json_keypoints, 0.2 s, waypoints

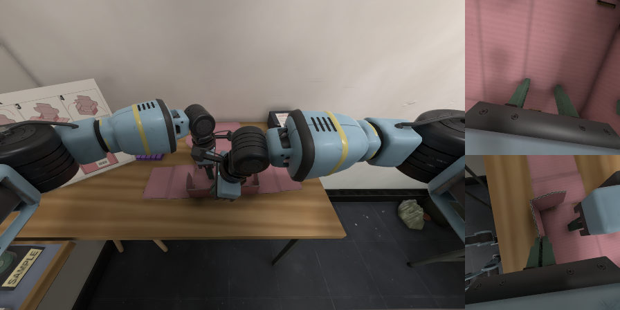R 460 48 63, 15 41 -90, 98 1 17, 4. L 574 69 15, 0 -7 -100, -100 -1 0, 49. Base. Head -1 46. Camera 217 -1 456, 70 -1 -72, -1 -100 0
{"right": {"points": [441.5, -0.5, 171.5, 448.2, 48.0, 61.3, 471.4, 48.3, 65.4]}, "left": {"points": [573.1, 77.8, 135.1, 538.9, 69.1, 15.2, 608.1, 69.6, 15.5]}, "base": [0.0, 0.0, 0.000], "head": [-0.012, 0.799]}

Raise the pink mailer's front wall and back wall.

{"right": {"points": [440.4, -0.2, 169.6, 447.1, 48.5, 59.7, 466.9, 48.8, 62.8]}, "left": {"points": [574.7, 79.3, 128.1, 520.1, 70.5, 8.6, 628.3, 71.2, 8.1]}, "head": [-0.013, 0.798]}
